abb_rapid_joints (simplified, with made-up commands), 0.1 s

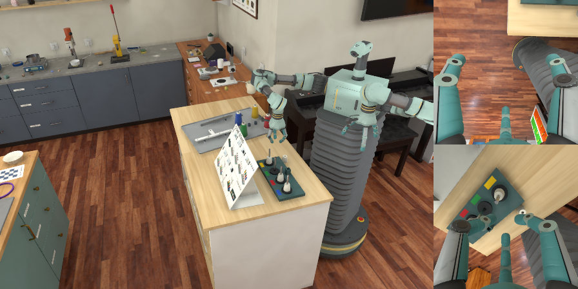R joints 104 51 -105 118 -115 99 51, 433 -240 193, 0 0 -100, -97 26 0, 37, tips 0 -27 146, 23 13 146, -23 13 146. L joints 117 45 -87 113 -109 128 -64, 404 205 377, 0 0 -100, 0 -100 0, 142, tips 0 82 147, 71 -41 147, -71 -41 147. Torso joints 438. Base. Camera 1721 605 1232, -57 -59 -57, -70 72 -5
T_ROB_R: MoveAbsJ [103.8,50.6,-104.9,118.3,-114.8,98.6,51.0], v10, fine, tool0;
T_ROB_R: g_MoveTo 37.3;
T_ROB_R: Set_thumb [0.0,-27.2,146.5];
T_ROB_R: Set_index [22.8,13.1,146.3];
T_ROB_R: Set_middle [-23.0,13.2,146.2];
T_ROB_L: MoveAbsJ [117.2,44.7,-86.8,113.0,-109.0,128.2,-64.1], v10, fine, tool0;
T_ROB_L: g_MoveTo 142.1;
T_ROB_L: Set_thumb [0.0,82.0,146.6];
T_ROB_L: Set_index [71.1,-41.0,146.5];
T_ROB_L: Set_middle [-71.1,-41.1,146.5];
Set_torso [438.1];
Set_base [0.0,0.0,0.0];

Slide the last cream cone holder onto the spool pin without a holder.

T_ROB_R: MoveAbsJ [103.2,51.1,-106.0,123.3,-115.7,96.7,44.3], v200, fine, tool0;
T_ROB_R: g_MoveTo 39.5;
T_ROB_R: Set_thumb [0.0,-27.1,146.7];
T_ROB_R: Set_index [23.5,13.6,146.7];
T_ROB_R: Set_middle [-24.4,13.9,146.1];
Set_base [0.1,0.0,0.0];
